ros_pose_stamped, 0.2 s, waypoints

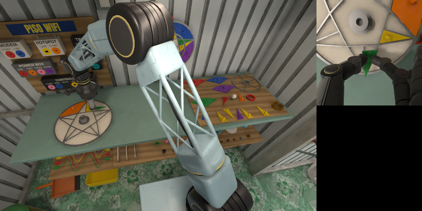R 650 453 75, 0 6 -100, 97 23 2, 6, tips 0 -16 175, 30 106 172, 0 13 177, -30 106 172. Base. Camera 18 189 724, 65 -13 -75, -19 -98 0
pose: {position: {x: 0.6501, y: 0.4528, z: 0.0749}, orientation: {x: -0.621, y: -0.783, z: -0.025, w: 0.019}}
gripper: {position: 0.0057}
thumb: {thumb_x: 0.0000, thumb_y: -0.0162, thumb_z: 0.1752}
index: {index_x: 0.0303, index_y: 0.1061, index_z: 0.1715}
middle: {middle_x: 0.0000, middle_y: 0.0128, middle_z: 0.1771}
ring: {ring_x: -0.0303, ring_y: 0.1061, ring_z: 0.1716}
base: {forward: 0.0000, left: 0.0000, turn_left: 0.000}

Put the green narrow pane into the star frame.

pose: {position: {x: 0.6496, y: 0.4547, z: 0.0565}, orientation: {x: -0.620, y: -0.784, z: -0.030, w: 0.020}}
gripper: {position: 0.0000}
thumb: {thumb_x: 0.0000, thumb_y: -0.0025, thumb_z: 0.1690}
index: {index_x: 0.0303, index_y: 0.1077, index_z: 0.1708}
middle: {middle_x: 0.0000, middle_y: -0.0076, middle_z: 0.1678}
ring: {ring_x: -0.0303, ring_y: 0.1076, ring_z: 0.1708}
